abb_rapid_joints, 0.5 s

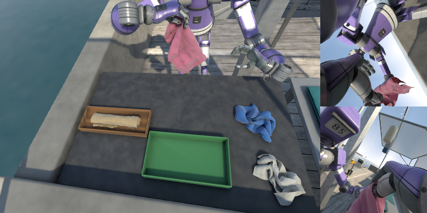R joints 116 40 -50 75 147 -88 -46, 470 -94 1242, -24 57 -78, -14 78 61, 0, tips 14 47 122, 21 54 125, 4 53 124, -13 50 122. L joints 59 27 0 74 139 -115 -143, 457 170 1019, 21 -97 9, 94 17 -31, 59, tips 15 -10 124, 21 -84 125, 4 -84 125, -13 -85 122. Torso joints 398. Base. Camera 1119 -97 1647, -52 -13 -85, -7 99 -11
T_ROB_R: MoveAbsJ [116.0,40.2,-50.3,75.2,146.5,-88.3,-45.7], vmax, fine, tool0;
T_ROB_R: g_MoveTo 0.0;
T_ROB_R: Set_thumb [14.0,47.1,121.8];
T_ROB_R: Set_index [21.2,53.9,124.7];
T_ROB_R: Set_middle [3.9,53.3,124.5];
T_ROB_R: Set_ring [-12.6,49.9,122.0];
T_ROB_L: MoveAbsJ [59.0,26.6,-0.3,73.7,138.7,-114.9,-143.1], vmax, fine, tool0;
T_ROB_L: g_MoveTo 59.5;
T_ROB_L: Set_thumb [14.9,-9.7,124.3];
T_ROB_L: Set_index [21.1,-83.9,125.3];
T_ROB_L: Set_middle [4.2,-84.5,125.1];
T_ROB_L: Set_ring [-12.8,-84.8,121.8];
Set_torso [398.0];
Set_base [0.0,0.0,0.0];

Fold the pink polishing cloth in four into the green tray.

T_ROB_R: Set_thumb [18.7,66.9,111.2];
T_ROB_R: Set_index [19.8,39.5,118.2];
T_ROB_R: Set_middle [4.0,47.4,121.7];
T_ROB_R: Set_ring [-12.6,49.8,122.0];
T_ROB_L: MoveAbsJ [55.0,24.8,-0.4,86.4,134.8,-107.8,-141.0], vmax, fine, tool0;
T_ROB_L: g_MoveTo 59.6;
T_ROB_L: Set_thumb [14.6,-9.6,124.3];
T_ROB_L: Set_middle [4.2,-84.0,125.1];
T_ROB_L: Set_ring [-12.7,-85.0,121.8];
Set_base [-0.1,-0.1,0.0];
